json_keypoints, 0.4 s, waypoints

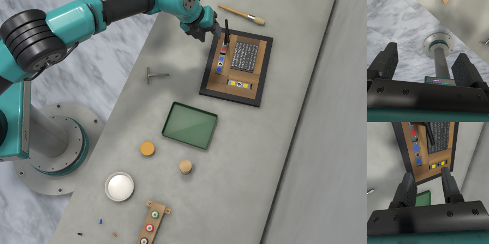R 817 30 997, 47 -8 -88, 85 -21 48, 44. L 683 311 1093, 0 0 -100, 0 -100 0, 94. Camera 702 -561 1952, 0 31 -95, 99 -11 -3
{"right": {"points": [760.1, 39.0, 1101.8, 789.9, 36.4, 981.2, 844.3, 22.7, 1011.9]}, "left": {"points": [683.1, 311.1, 1213.0, 683.2, 254.0, 1093.1, 683.3, 368.0, 1093.0]}}

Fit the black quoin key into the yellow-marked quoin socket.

{"right": {"points": [787.1, 57.9, 1063.9, 823.1, 55.5, 945.1, 877.4, 52.6, 978.9]}, "left": {"points": [683.1, 311.1, 1213.0, 683.2, 253.9, 1093.1, 683.3, 367.9, 1093.0]}}
